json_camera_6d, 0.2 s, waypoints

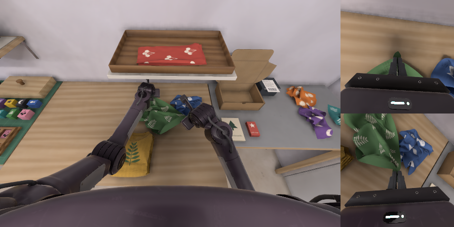R 90 27 647, -9 10 99, 75 -65 14, 3. L -118 -118 870, -1 1 100, 100 -1 1, 2. Base. Head 0 55. Camera 1489, 0 -57 -82
{"right": {"position": [0.090, 0.027, 0.647], "rotation": [-0.658, -0.753, 0.014, 0.747, -0.650, 0.136], "gripper": 0.003}, "left": {"position": [-0.118, -0.118, 0.870], "rotation": [-0.013, -1.000, 0.010, 1.000, -0.013, 0.006], "gripper": 0.002}, "base": [0.000, 0.000, 0.000], "head": [0.000, 0.960]}

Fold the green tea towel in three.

{"right": {"position": [0.093, 0.026, 0.648], "rotation": [-0.663, -0.749, -0.004, 0.743, -0.658, 0.118], "gripper": 0.000}, "left": {"position": [-0.121, -0.110, 0.856], "rotation": [-0.015, -1.000, 0.006, 1.000, -0.015, 0.004], "gripper": 0.004}, "base": [0.000, 0.000, 0.000], "head": [0.000, 0.959]}
